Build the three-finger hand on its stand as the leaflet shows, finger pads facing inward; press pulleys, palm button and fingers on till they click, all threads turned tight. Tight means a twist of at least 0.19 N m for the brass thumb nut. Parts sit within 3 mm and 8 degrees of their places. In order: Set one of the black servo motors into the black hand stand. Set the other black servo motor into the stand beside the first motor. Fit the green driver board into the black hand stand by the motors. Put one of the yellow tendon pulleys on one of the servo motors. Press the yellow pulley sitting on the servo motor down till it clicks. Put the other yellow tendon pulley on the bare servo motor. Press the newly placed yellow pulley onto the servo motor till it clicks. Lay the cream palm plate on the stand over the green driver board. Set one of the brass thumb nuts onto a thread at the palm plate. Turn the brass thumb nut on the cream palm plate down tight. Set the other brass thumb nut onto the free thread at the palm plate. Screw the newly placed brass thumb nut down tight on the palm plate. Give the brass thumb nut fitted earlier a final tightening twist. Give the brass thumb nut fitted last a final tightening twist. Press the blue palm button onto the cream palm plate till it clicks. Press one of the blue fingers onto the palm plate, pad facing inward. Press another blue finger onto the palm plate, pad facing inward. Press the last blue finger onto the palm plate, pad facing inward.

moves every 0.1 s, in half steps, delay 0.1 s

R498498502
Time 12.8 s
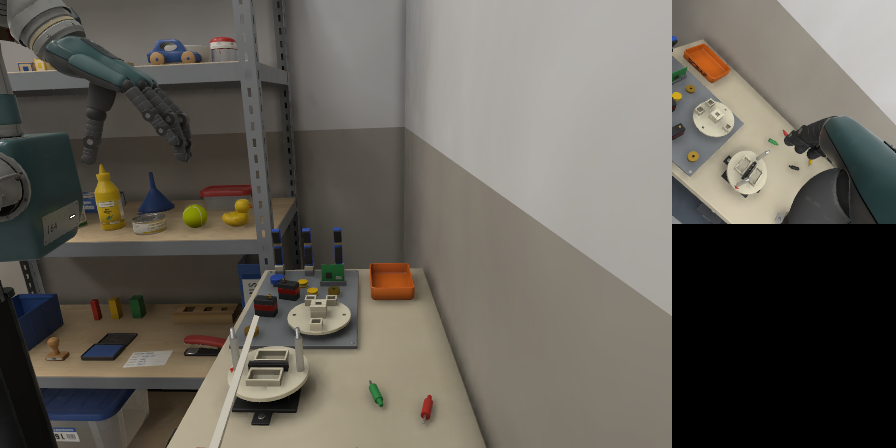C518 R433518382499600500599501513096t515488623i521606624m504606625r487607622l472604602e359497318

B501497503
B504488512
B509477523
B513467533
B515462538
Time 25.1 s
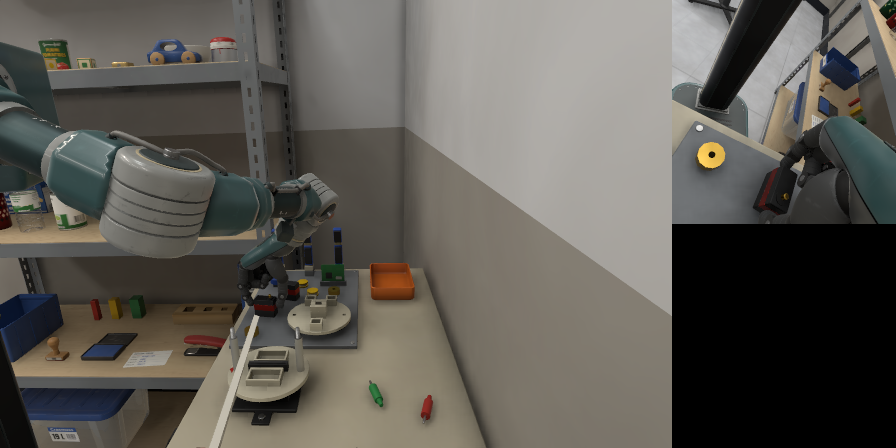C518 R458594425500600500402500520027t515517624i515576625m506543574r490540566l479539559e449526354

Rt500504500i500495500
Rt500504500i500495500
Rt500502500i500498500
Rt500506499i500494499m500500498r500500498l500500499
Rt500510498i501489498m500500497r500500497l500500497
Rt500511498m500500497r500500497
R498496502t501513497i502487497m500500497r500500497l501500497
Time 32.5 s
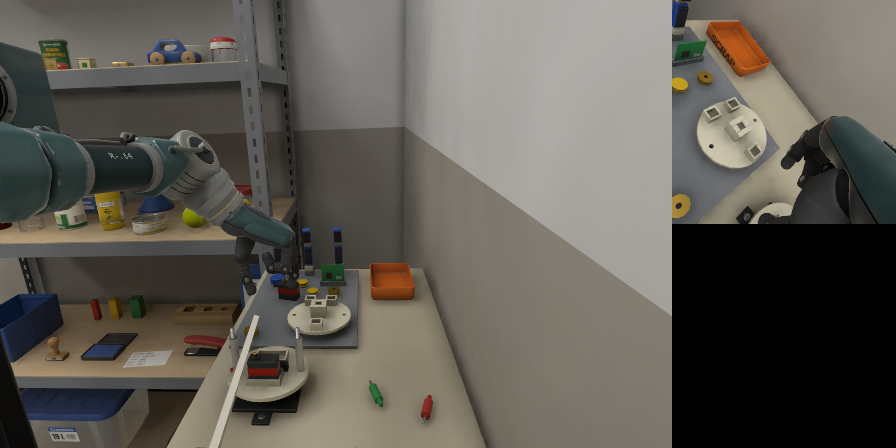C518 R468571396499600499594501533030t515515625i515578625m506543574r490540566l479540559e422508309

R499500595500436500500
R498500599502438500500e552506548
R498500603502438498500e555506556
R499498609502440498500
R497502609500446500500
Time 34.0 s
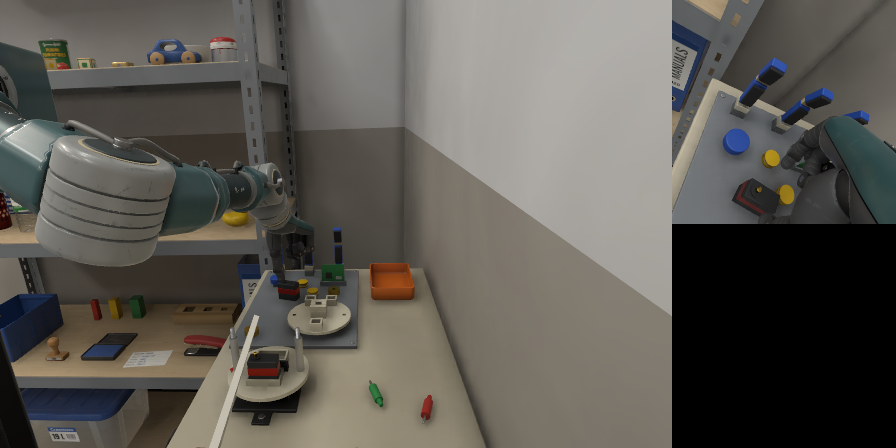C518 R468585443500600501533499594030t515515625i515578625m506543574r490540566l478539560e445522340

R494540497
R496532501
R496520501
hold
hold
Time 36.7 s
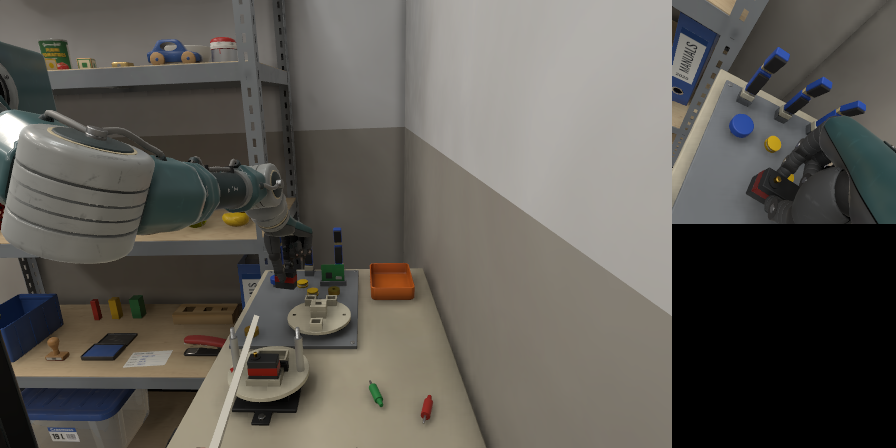C518 R467584436500600500530500595006t515532624i516562626m506544568r490540560l479539555e443519334

R500482373500480502500
R500492373500480502500m500500497r500501498l500501498
R500498373500482500500
R499502379498484500500
R498504387498486500500m500501498r499501499l500501499
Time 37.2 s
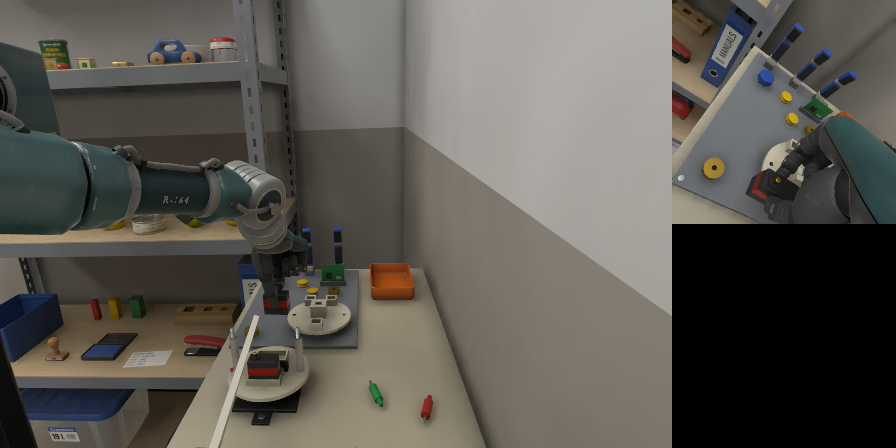C518 R468579403500600500514499599006t515531624i516561626m507544564r491541557l479541552e426509312

R499508407500488502500
R499516431
R500514460498496500500t502512496r500502500
R498506484
hold
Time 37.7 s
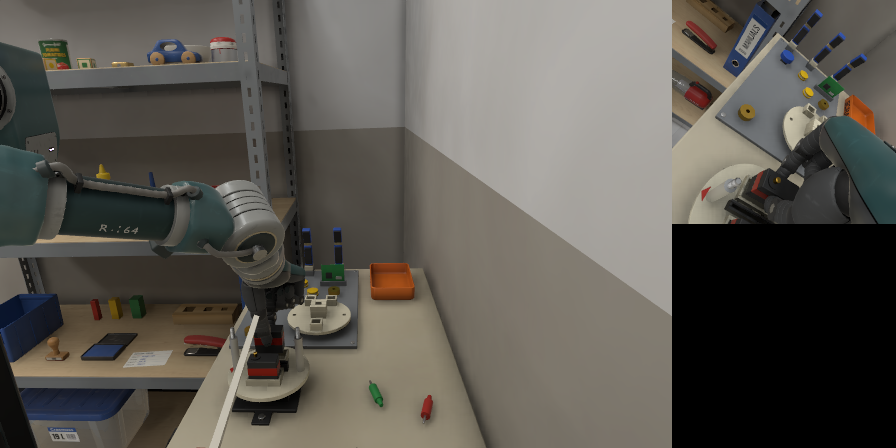C518 R469582380500600500505500600007t515531624i516561626m507545562r490543556l478542551e415505304

hold
R498500502500502500500
R498502502502504498500
R498504502502504498500
R498504502502502498500
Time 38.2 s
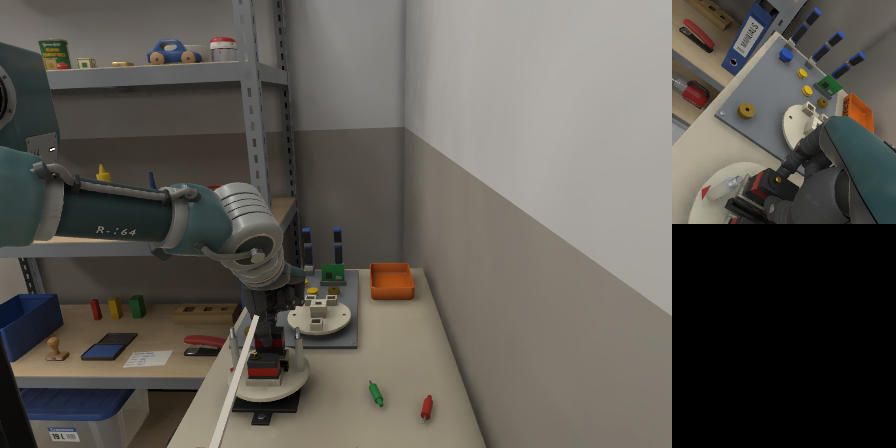C518 R469583381500600501506499600007t516531624i516561626m507545562r490543556l478542551e415505304

R498504502
R498504502
R498506502
R498508502
R496508501
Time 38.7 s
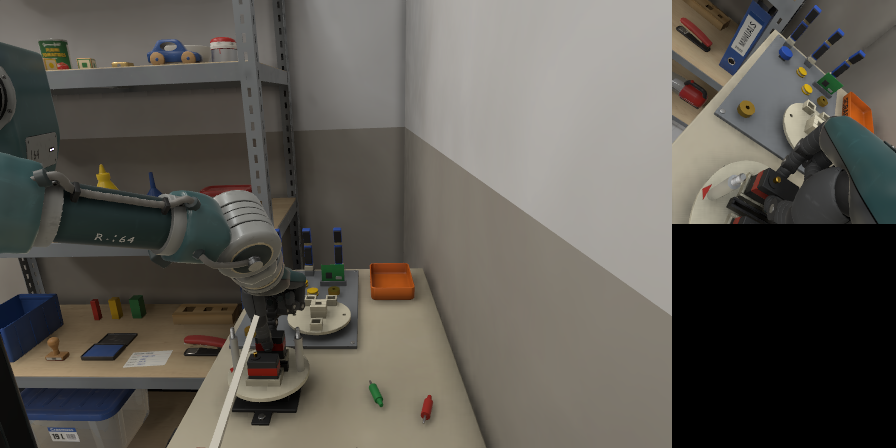C518 R469584381501600502507498600007t516531624i516561626m507545562r490543556l478542551e415505304

R496506501
R498506502
R500508502
R498506502
hold
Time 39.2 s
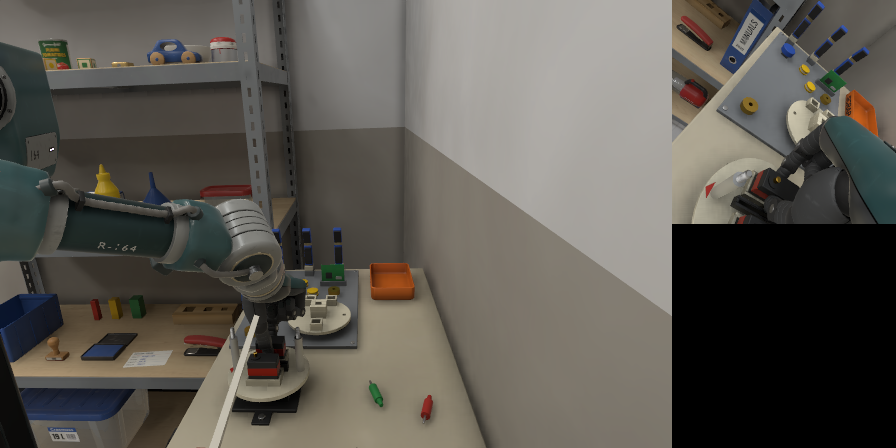C518 R469587381501600502507498600007t516531624i516561625m507545562r490543556l478542551e415506304

hold
R498504502t502509498i501491498
Rt500503499i500497499
Rt500499500i500501500
Rt500499500i500501500
R498500502t500498500i500502500
R496496501t500498500i500502500
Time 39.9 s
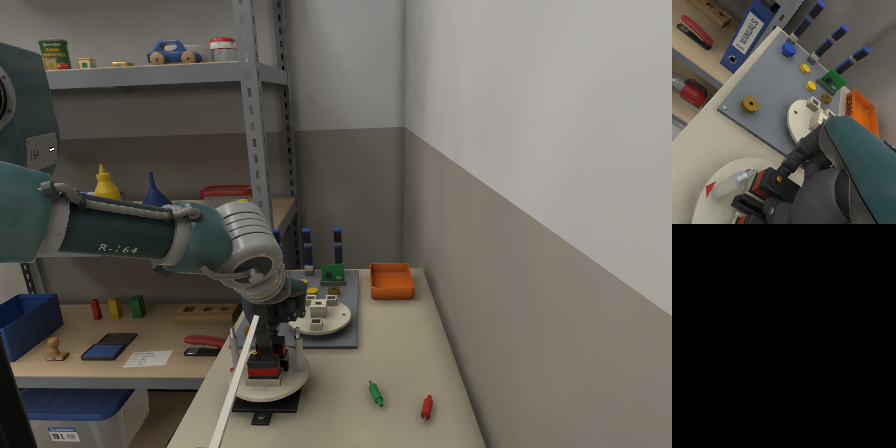C518 R469588381501600502507498600009t516529624i516563626m507545562r490543556l478542551e415506304

R496494501t500496500i500504500
R498494502t500498500i500504500m500499503r500499502l500499501
R498490502m500499507r500498505l501497503
R498480502i499501500m500499509r500499504l501498505
R498458502r500497504
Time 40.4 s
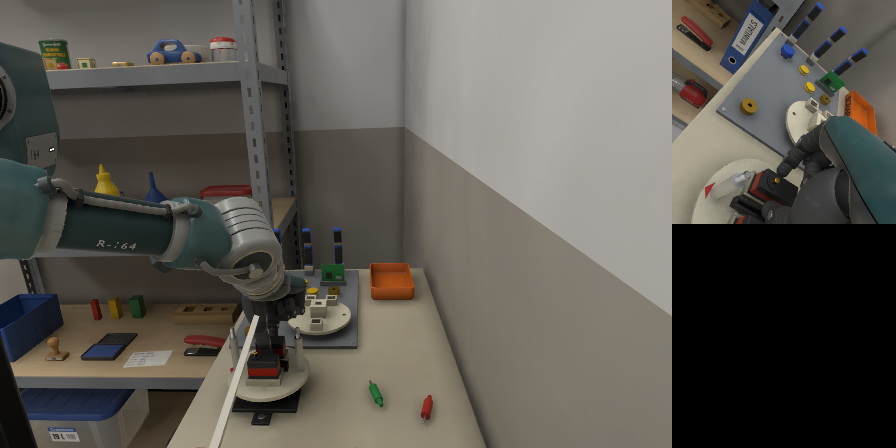C518 R469586381501600502507498600014t515526624i516567626m507543567r490542560l479539553e415506304

R496444501m500500502r500498504l500500502
R496460501m500500502l500500502
R498484502m500500502r500500502
Rr500500502l500500502
Rm500501502
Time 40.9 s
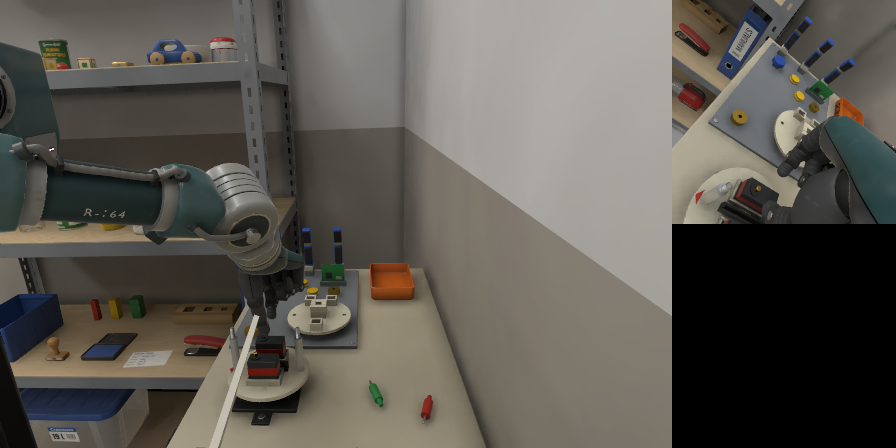C518 R469577380501600502507498600014t515526624i515568626m507543573r490540564l478539557e413503303

Rr500501501l500500501
Rt499496501i500506501m499500505
Rt499484502i501516502m498505523
Rt500472501i504528501m498527543l501500501
Rt500469498i506526498m501551543
Rt501477497i504519497m503551525
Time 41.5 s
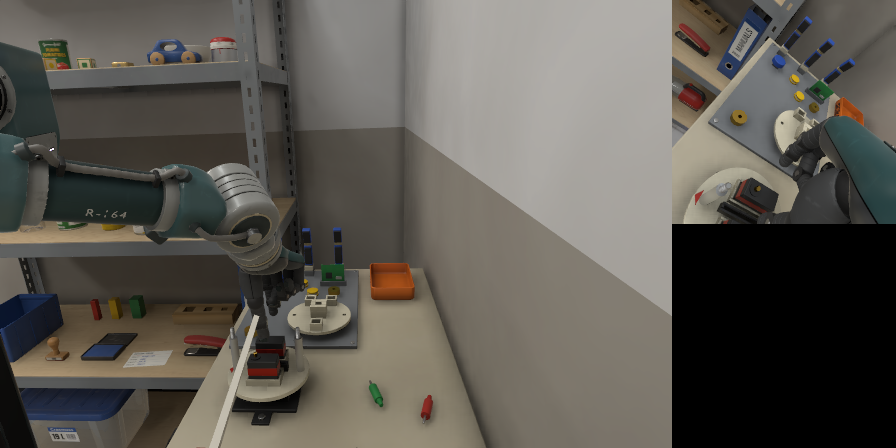C518 R469577380501600502507498600042t515511626i517586628m505549601r490540566l478539559e413503303

Rt500488497i503510497m501531508
Ri503508498m500517500
hold
hold
hold
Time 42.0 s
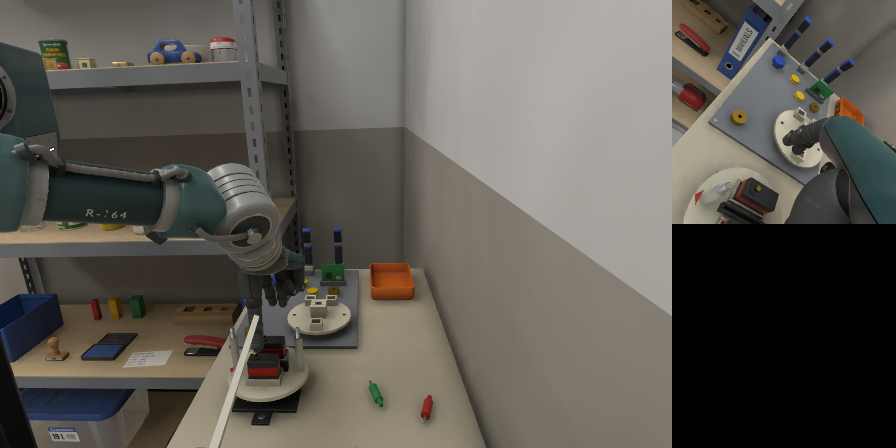C518 R469577380501600502507498600096t515488623i523605625m506603626r490540566l479539559e413503303

hold
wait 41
R496474501t500509502i500493502m500497500
R496450501t500514502i500488502m500491500
R498438502t500516501i500486501m500489500
R498438502t500511500i500490500m500489500
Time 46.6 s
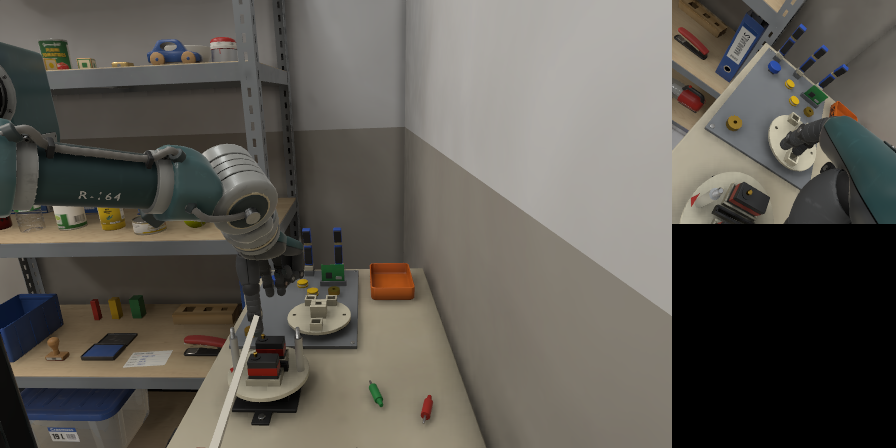C518 R469572380501600502507498600090t515496624i524599626m506602626r490540566l479539559e412502302

R497438504t500510500i500492499m500488500
R497440504t500512500i500491500m500488500
R500446514t500513500i500490500m500488500
R504452527t500510500i500489500m500488500e517494506
R510468544502500500500t500509500i500489500m500488500e530498514
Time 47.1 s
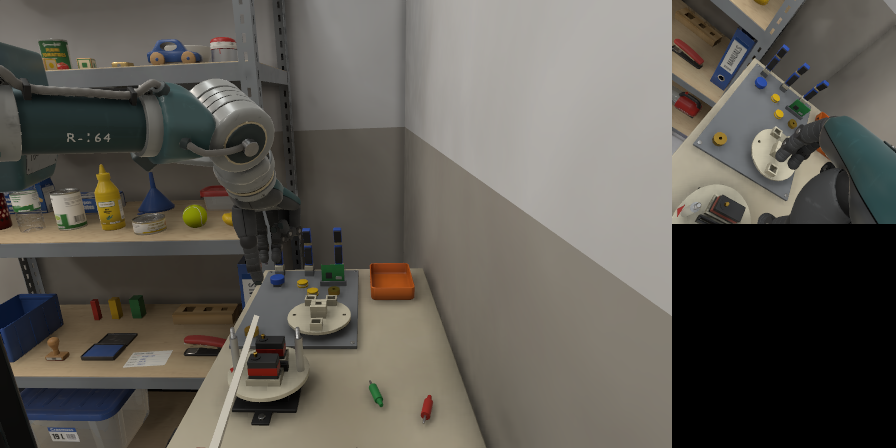C518 R469555382501600502507498600048t515517625i524580626m506581626r490540566l479539559e411499301

R515482555504500501500t500509500i500487500m500487500
R514494558504500501500t500510500i500487500m500487500
R514498559504500501500t500501499i500497499m500498499
R514498559506500499500t501507498i500496498m500496498r500500499l500500499
R514498559506500499500t500504500i500497500m500497500r500500501l500500501
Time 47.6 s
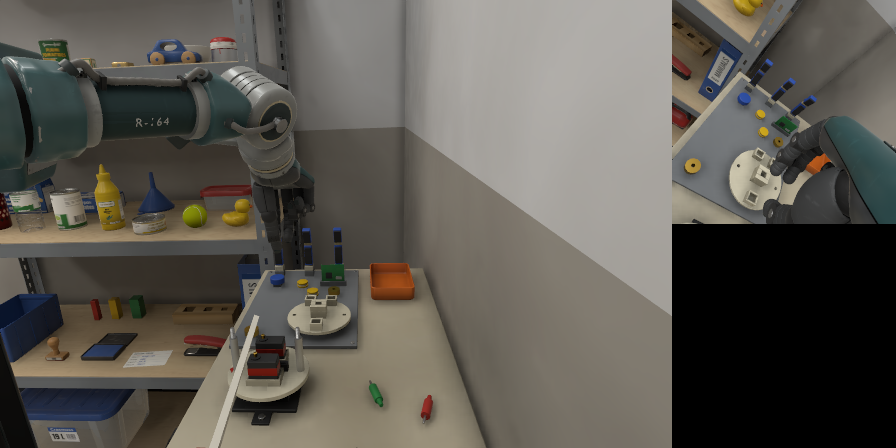C518 R473552396500600505507495600023t515528624i524565625m506566625r490540566l479539559e421501307

R512498556506500499500t500502500i500498500m500498500r499500500l500500501
R514500557506500499500t500504499i499497500m500497500r500500498l500500499
R514500558506500499500t500499500i500501500m500501500r500499500l500500499
R514498558506498499500t500503500i500499500m500499500r501500500
R514498558508498499500t500499501r500500501l500500501
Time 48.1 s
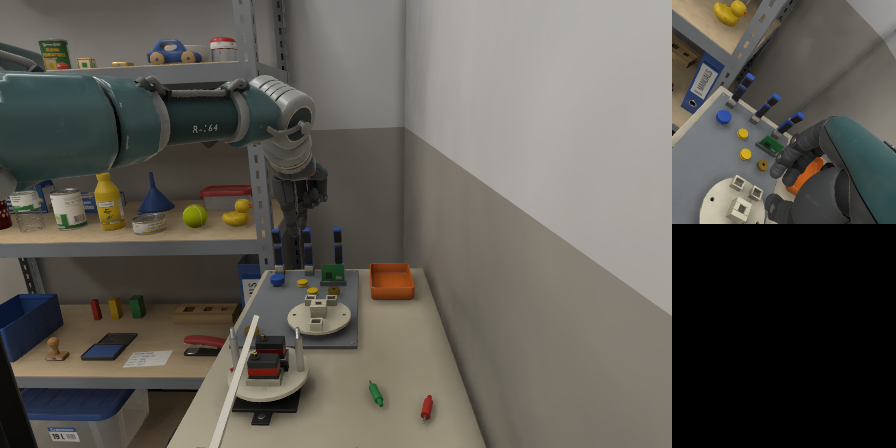C518 R477552410501600510507490599014t515533623i523561625m506562625r490540565l479539559e431504315

R514498557508500499500t500501500e530508532
R512500556506500499500t500505498i500497499m500496499r500500498l500500499e530502532
R512498558506500497500t500501500i500501500m500500501r500500501l501500500e530504534
R514500558506500499500t500504499i500499500m500499500r500500499l501500499e527514536
R514498559508500499500t500505499i500498500m500499499r500500497l501500497e527512538
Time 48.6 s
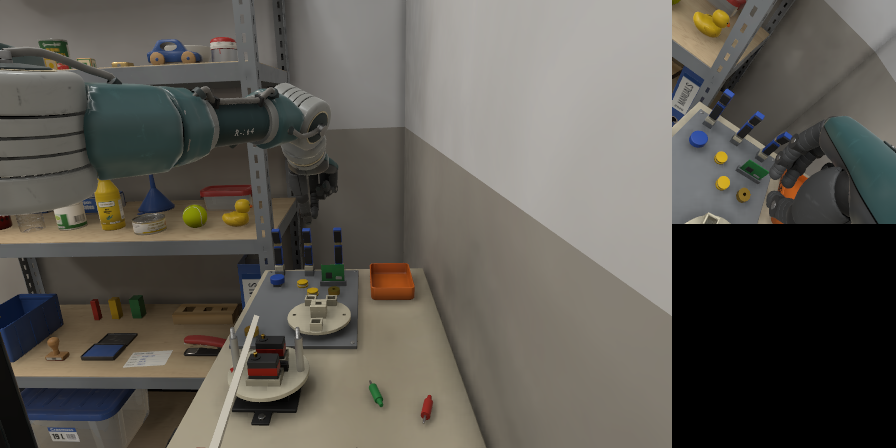C518 R482552427501599517506483598010t515535623i523561625m506560625r490540565l479539559e439506325

R514500557506500499500t500497501i500501501m500501500r500500501l500500501e525510538
R514498557506500499500
R512498558506498499500r500500502l500500502
R512500558506498499500
R514500558504500499500
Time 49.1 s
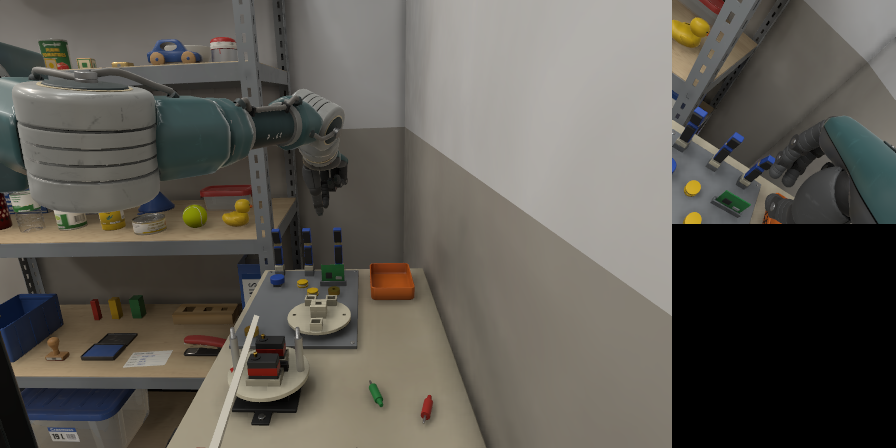C518 R486552441501598522505478597013t515533624i523561626m506561625r490540566l479539559e446509336

R514504557504500499500
R510518548
R507534535
R503548519
R499556506e498526512
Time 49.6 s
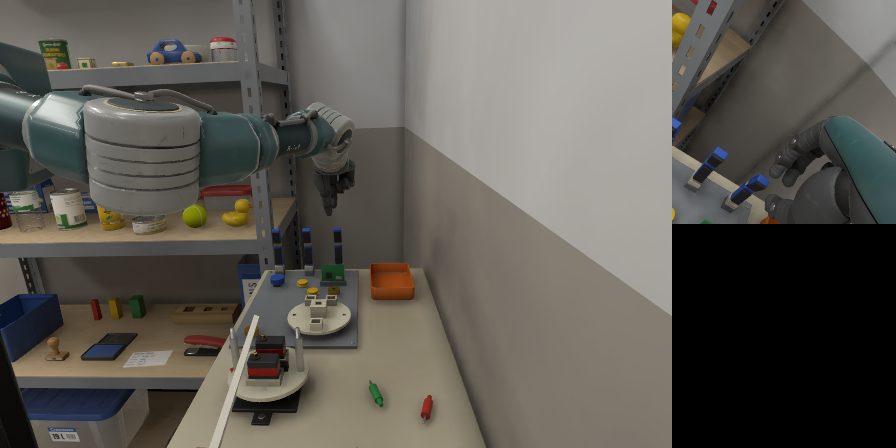C518 R490557455501597525505475597014t515533624i523562626m506561625r490540566l479539559e451513347

R496560499e495524505
R496558501
R498558502
R498554502
R498534502
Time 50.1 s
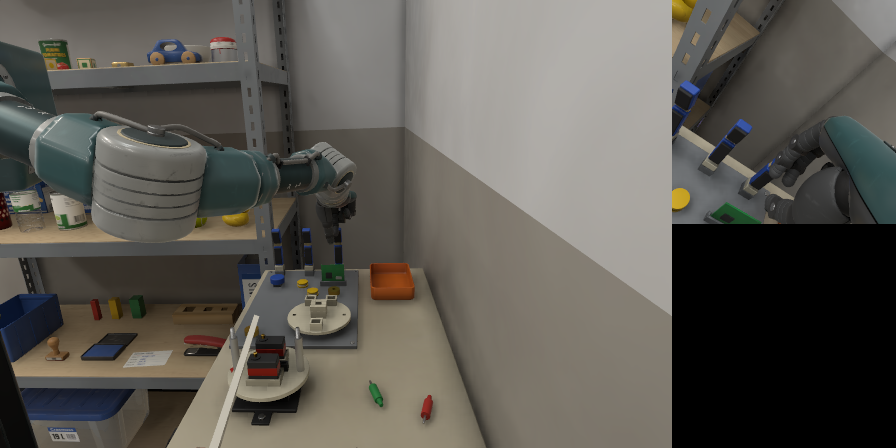C518 R490573455501597525505475597014t515533624i523562626m506561625r490540566l479539559e450520350

R496510501
hold
hold
R498514500
R498534500
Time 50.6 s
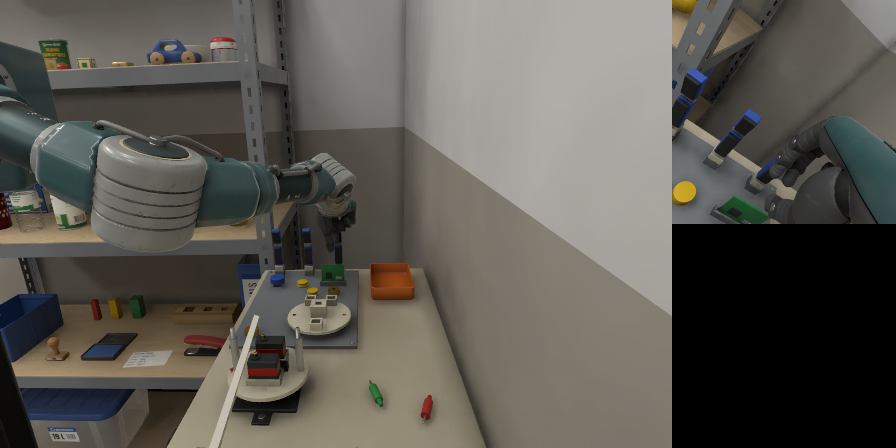C518 R490576455501597525505475597014t515533624i523562626m506561625r490540566l479539559e449523350

R496544501
R496544501500498500500
R498538500
R496530499e499512508
R496516501
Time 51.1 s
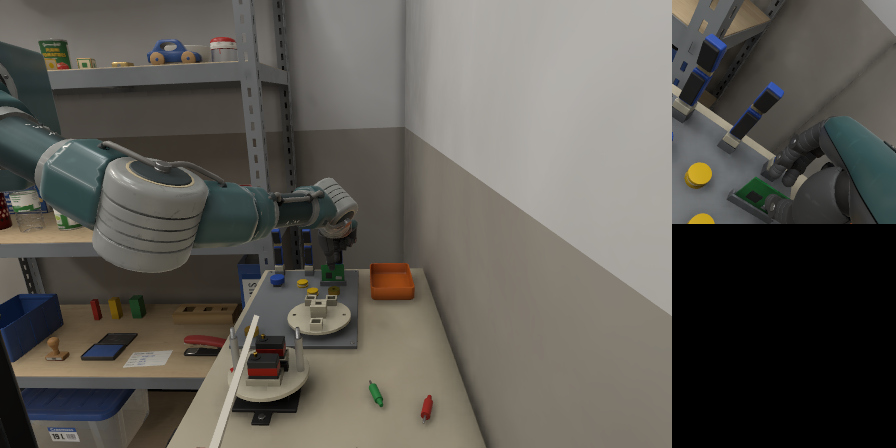C518 R490587455501597525504475597014t515533624i523562626m506561625r490540566l479539559e447529352

hold
hold
hold
Rt500505500i500494500m500496500
hold
Rt500505500i500493499m500495500
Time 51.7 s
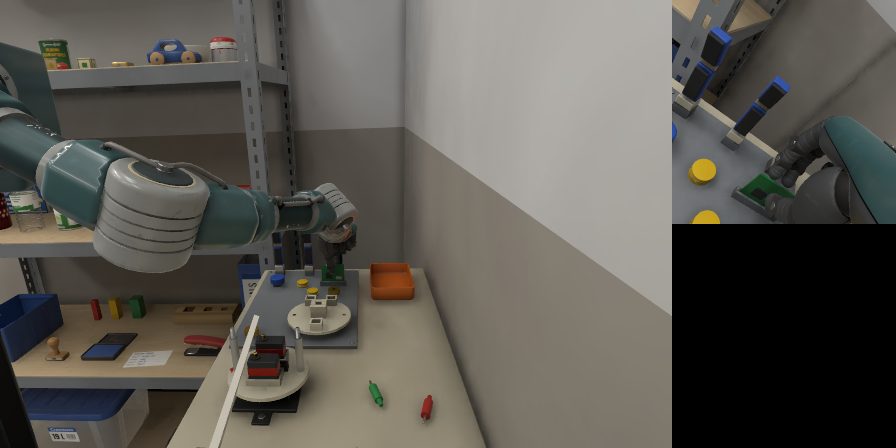C518 R490589455501597525504475597009t515535624i524559626m506559625r490540566l479539559e448529353

Rt500505500i500493499m500495500
Ri500495500m500495500
Rt500501500i500499500m500495500
Rt500503499i499498499m500500499
Rt500508497i499497498m500499498r500501498l500500499
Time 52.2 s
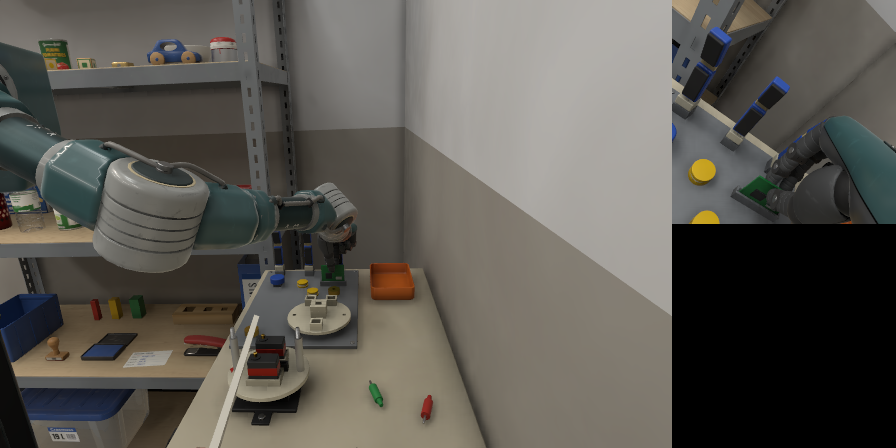C518 R490589455501597525504475597000t515538625i524553626m506553626r490540566l479539559e448529353

Rt501512496i499495498m500498498r500500497l501500497
Rt501510496m500496498
R498496502t501509497i499494498r500500497l501500497
R498492502r500500497
R498484502l500500498
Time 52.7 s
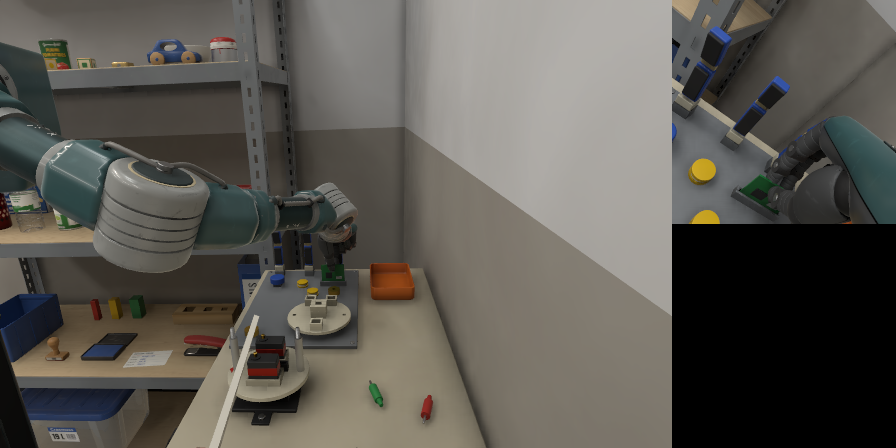C518 R490589455501597525504475597000t515540624i524553625m507554625r491540562l479539556e448529353

R496476501r500500497l500500498
R496458501
R498432502r499501497l500501498
R492414485
R484410455498500500500e494450445
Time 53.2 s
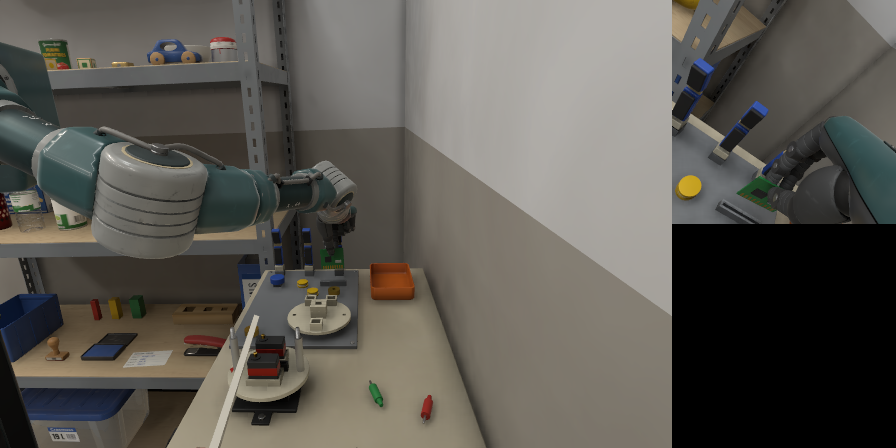C518 R490580455501597525504475597000t515540624i524552625m507554625r490540558l479539553e449524351

R475426422496500499500r500501499l500501499e480450425
R468452399494500501500
R463478388494500501500
R463494386494500501500m499497499r500501499l500501499
R462500384492500503500
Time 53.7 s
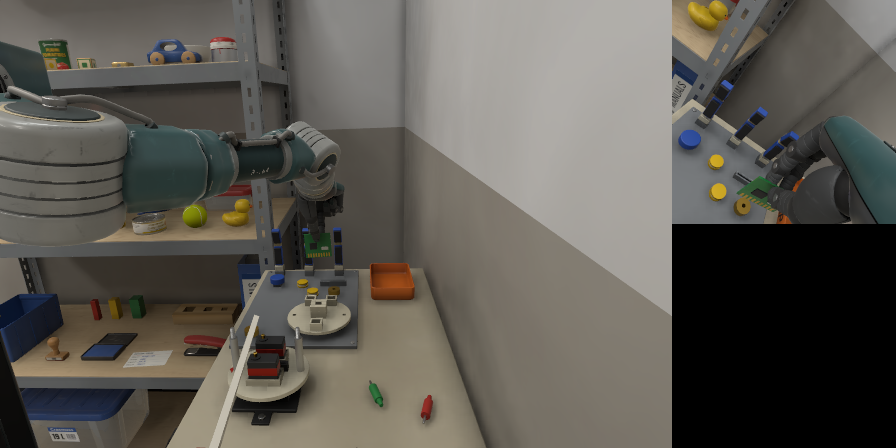C518 R484563433502598522504478597000t515540624i524552625m507554625r490541557l478541552e442513330

R462500384490500503500
R462500382490500501500e429468428
R464500382492500501500e427464433
R464500382492500501500
R464504382492500501500
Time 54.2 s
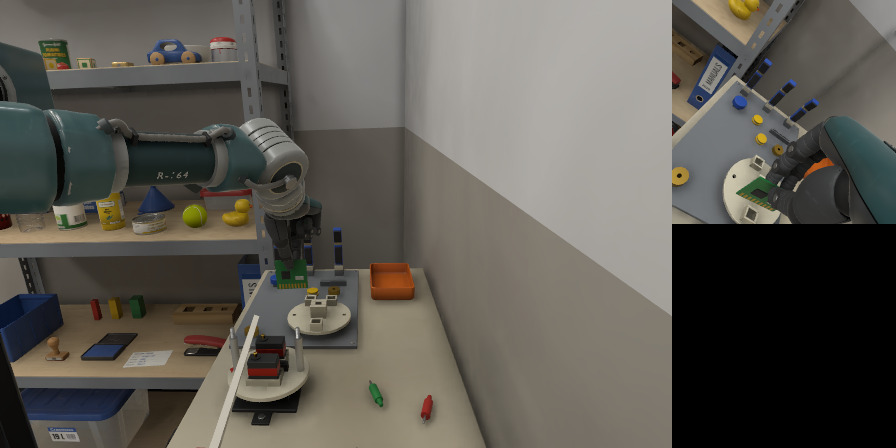C518 R475563401501599514505485599000t515540624i524552625m506554625r490542556l478542551e423506309

R466518394494500501500
R473544418496500501500
R483560445
R491560475498500502500
R497542494
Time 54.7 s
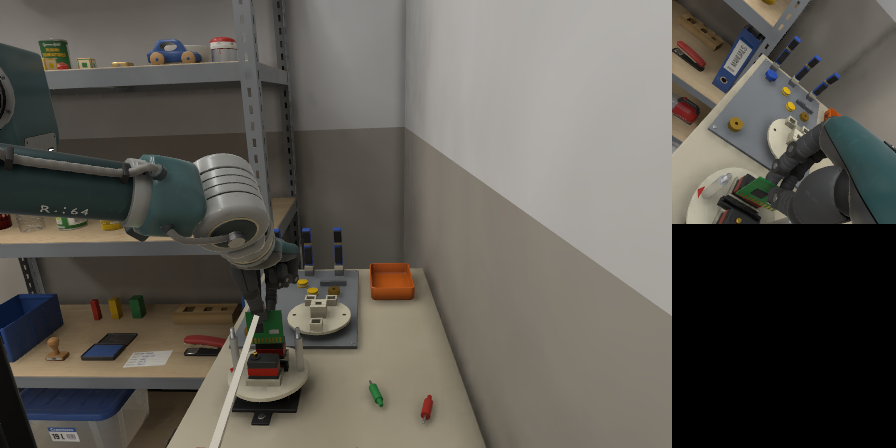C518 R468573375501599510505490599000t515540624i524552625m506554625r490542556l478542551e408500300

R498518502
hold
hold
hold
R498500502500504500500
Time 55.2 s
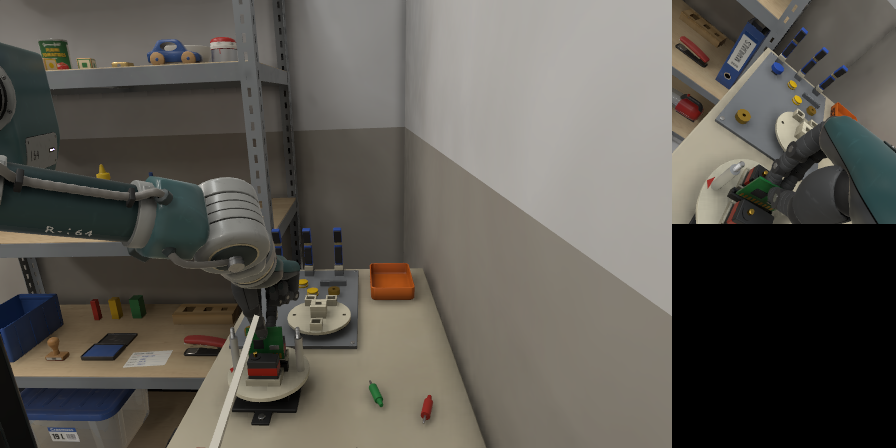C518 R468577375500600510505490599000t515540624i524552625m506554625r490542556l478542551e409501300

R498502502504512499500
R496504501504514499500
R496504501502508498500
R498504502
R500504502
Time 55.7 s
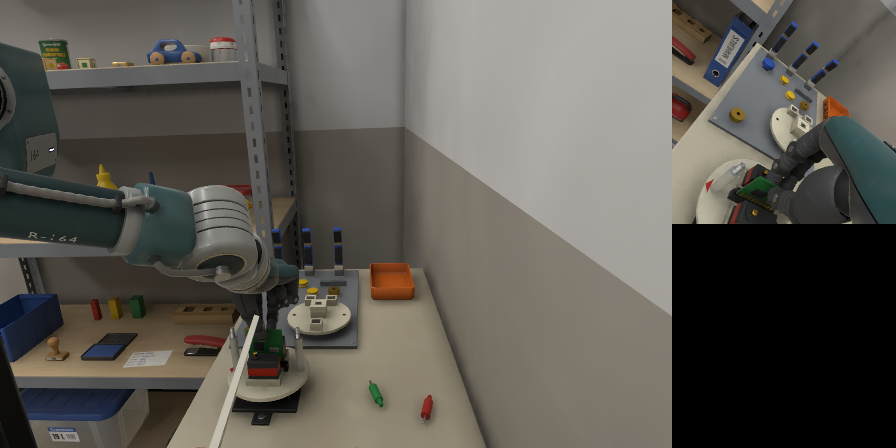C518 R468578375502599512513488598000t515540624i524552625m506554625r490542556l478542551e407501300

R498506502
R496508501
R496508501
R498508502
R498510502
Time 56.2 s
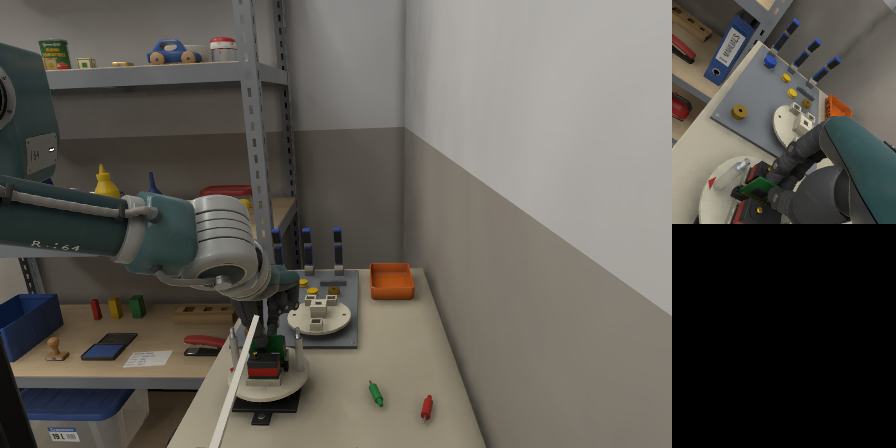C518 R468580375502599512512488598000t515540624i524552625m506554625r490542556l478542551e408501300

R498510502
R498506502
R498502502
Rt502509497i498494498r499501500
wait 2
R498502502t501505499i499497499m500498499
Rt499500500i501500500m500500501r501500500
Rt500499500i500501500m500501500
Rt500499500i500502500m500502500
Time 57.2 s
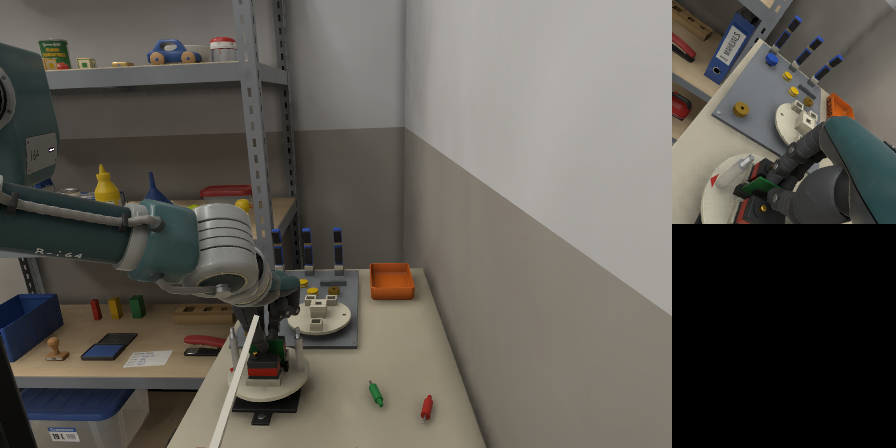C518 R468582375502599512513488598000t515539624i524552626m506554625r490543556l478542551e408502300

R498500502t500498500i500502500m500503500
R498496502t500497500i500503500m500503500
Rt500493500i500507500m500505500r500498503l500499503
R498494502t500492500i500506500m500503500r500497504
R498490502t500492500m500502500r499498506l501498506
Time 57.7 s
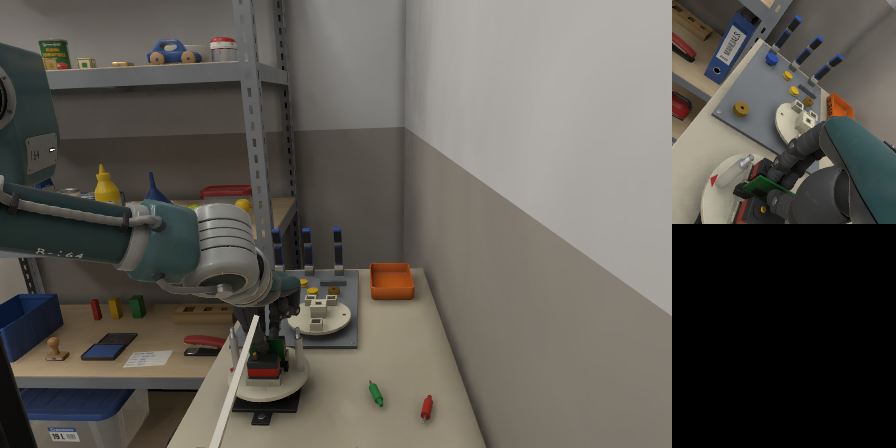C518 R468582375502599512513488598006t515537624i524557626m506559625r491542557l478542551e408502300

R496482501l500499503
R496474501r500499503l500500503
R498470502t500502500r500500502l500500502
R498480502r500500502
Rt500503500
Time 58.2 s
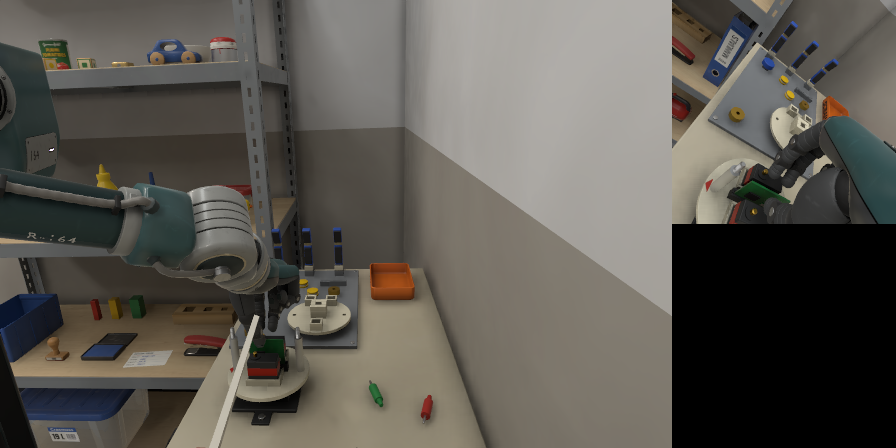C518 R468578375502599512513488598016t515529624i524561626m506560625r490539563l478540557e407500299

Rr500500502l501500501
hold
Rr500501501
Rt500496502i500507502m500497498
Rt499482503i498521503m499487485
Rt500468501i495534500m499482467l500499500
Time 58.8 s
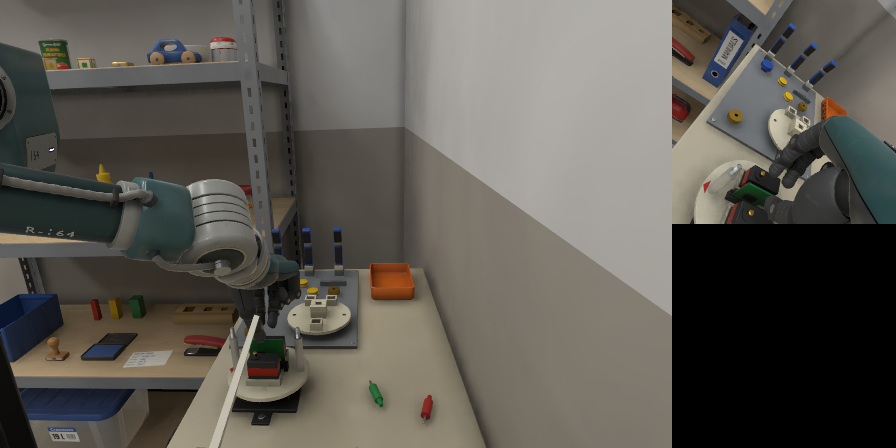C518 R468576375502599512512488598017t515530625i524566627m506558623r490540566l479540559e407500299

Rt500463497i495534496m500489459
Rt501473496i495523495m501498469l500499501
Ri495511497m501501484
Rm501500494
hold
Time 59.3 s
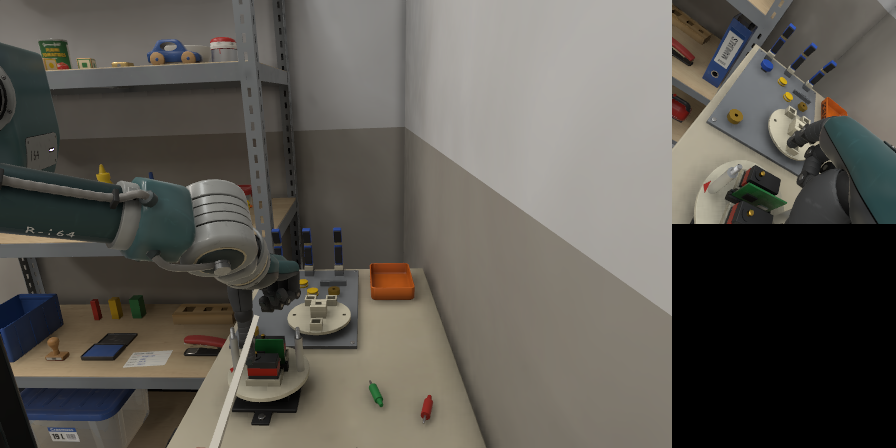C518 R468576375502599512512488598071t515489623i516606624m506544576r490540566l479539560e407500299

Rt500499500m500500499
hold
R497496508t500508502i500498501
R502490529500504500500t500512502i500492502
R507484551500508500500t500512501i500489502
R509484568498512500500t500511500i500489501
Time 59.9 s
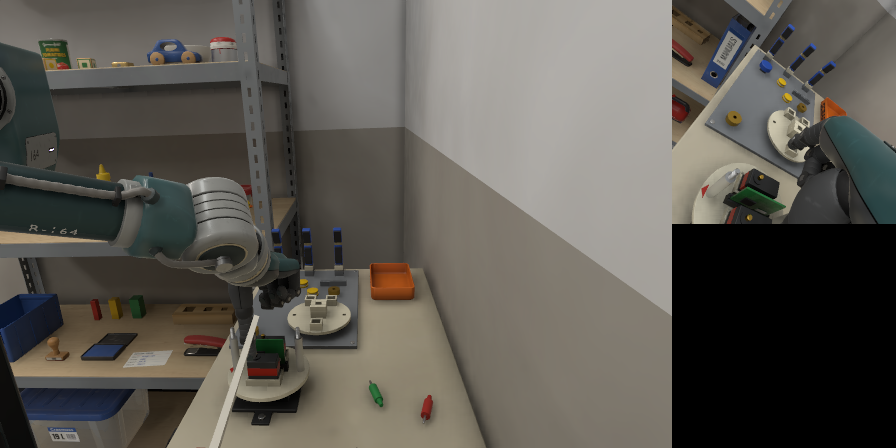C518 R468576377502599512514488598063t515495625i515602625m506544575r490540566l479539560e408501300

R510490572498514500500t500509500i500495499
R510494574498516500500t500510500
R508496574498518502500t500511500i500495499e541512524
R508496574498520502500t500510499i500491499
R510496574496520499500t500509500i500490500
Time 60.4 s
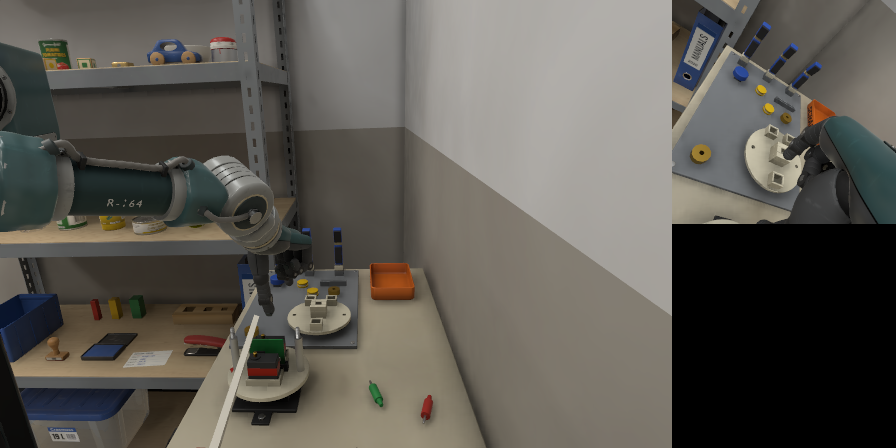C518 R471574395502600510527490596040t515511625i515589626m506544575r490540566l479539560e417505305

R508498574496522499500t500507500i500489500
R508498574498524502500t500501500i500490500
R508498574498524502500t500502500i500494500
R510498572496522501500
R510500572496522501500t500507499i500494499m500500498r500500498l500501498
